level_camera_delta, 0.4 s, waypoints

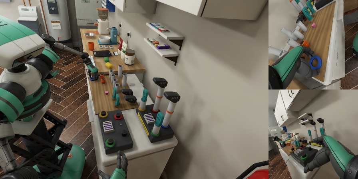R -30 679 341, -34 45 83, 72 -45 53, 96, tips 15 -12 123, 21 106 124, 4 106 125, -13 107 122, -28 104 102. L -309 835 1239, 0 100 1, -86 0 51, 47, tips 15 -16 124, 24 -78 125, 5 -78 125, -10 -40 63, -21 -39 57. Base. Camera 857, 7 60 80, 99 -12 0

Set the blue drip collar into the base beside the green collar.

R500500500t500500500 L504488493500500500487t501487498i499508499m501508499r500500496l500500496 B500500500
